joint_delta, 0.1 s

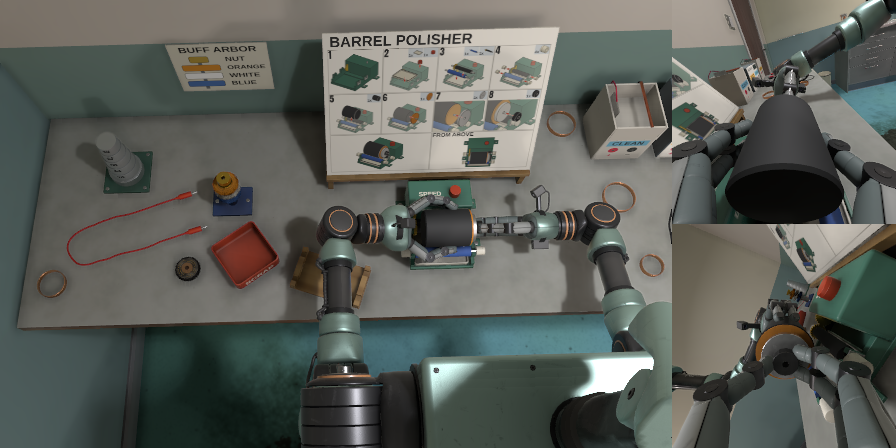R joints 14 5 57 95 -93 48, 468 -53 99, 0 100 0, 40 0 -92, 17, tips 0 -18 145, 12 17 146, -12 16 146. L joints 7 0 79 76 -84 -21, 470 14 100, 8 -97 -25, -96 0 -29, 66, tips 0 44 145, 12 -40 146, -12 -40 146. Torso joints 821. Base. Camera 29 243 1256, 37 0 -93, -3 -100 -1

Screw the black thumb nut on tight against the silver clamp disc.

R502500496502501755485t500516493i500484494m500488496 L500500501500498500485t500466492i500528494m500528494 B500500500
